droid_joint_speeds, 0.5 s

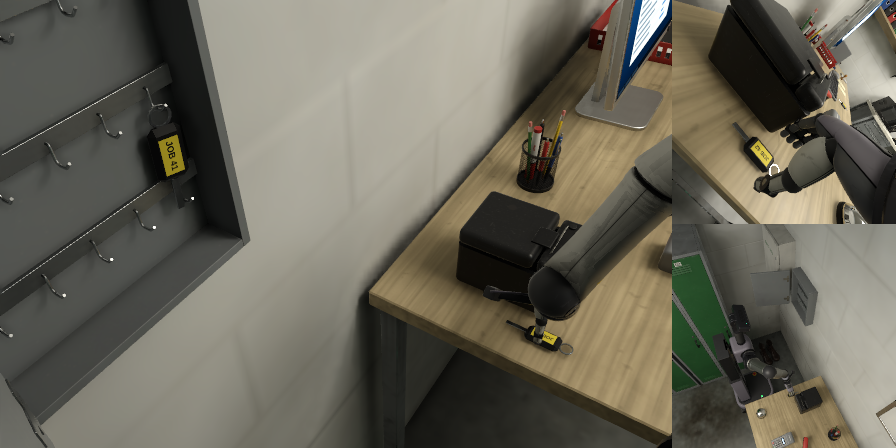R joints 158 45 -24 133 61 55 -26, 310 -401 67, 1 1 -100, 6 -100 -1, 63, tips 12 2 104, 17 76 105, 3 77 105, -10 77 102. Torso joints 766. Camera 181 286 868, 47 -58 -66, -81 -58 -6

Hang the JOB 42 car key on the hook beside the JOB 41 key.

[-0.21, 0.09, 0.12, -0.06, -0.11, 0.08, 0.11, 0.03, 0.000, -0.016, 0.000, 0.000, 0.016, 0.000, 0.000, 0.014, 0.000, 0.000, 0.016, 0.000, 0.000]
